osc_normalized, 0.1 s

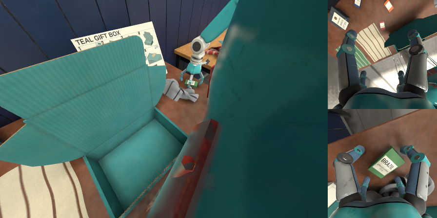R 268 -619 22, 2 0 -100, -23 97 -1, 99, tips 0 -57 123, 56 0 123, 0 56 123, -56 0 123. L 484 -11 521, 0 0 -100, 0 -100 0, 126, tips 0 73 123, 73 0 123, 0 -73 123, -73 0 123. Base. Head -58 52. Camera 116 -64 449, 33 -52 -79, -85 -53 0

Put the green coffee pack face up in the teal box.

[0.003, 0.000, -0.015, 0.000, 0.000, 0.000, -0.58, 0.000, 0.000, 0.000, 0.000, 0.000, 0.000, 0.000, 0.000, 0.000, 0.000, 0.000, 0.000, 0.000, 0.000, 0.000, 0.000, 0.000, 0.000, -1.00, 0.000, 0.000, 0.000, 0.000, 0.000, 0.000, 0.000, 0.000, 0.000, 0.000, 0.000, 0.000, 0.000, 0.000, 0.000, 0.000, 0.000]
